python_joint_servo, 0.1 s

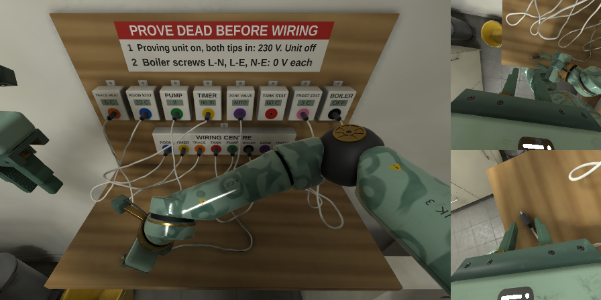R joints 95 -5 -109 99 -128 47 -157, 344 203 139, 8 57 -82, 99 -15 0, 36. L joints 141 70 -106 131 151 -116 94, 345 285 366, 13 -4 -99, -9 -100 2, 30. Torso joints 344. Base. Head 0 39. Camera 149 0 592, 78 0 -63, 0 -100 0
right.servo_j([1.651, -0.093, -1.907, 1.720, -2.230, 0.824, -2.736])
right.gripper.move(0.036)
left.servo_j([2.463, 1.229, -1.854, 2.293, 2.639, -2.024, 1.641])
left.gripper.move(0.030)
torso.move(0.344)
base.move(0.000, 0.000, 0.000)
head.move(-0.001, 0.681)

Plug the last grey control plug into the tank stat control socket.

right.servo_j([1.645, -0.095, -1.911, 1.712, -2.227, 0.818, -2.744])
head.move(0.001, 0.680)
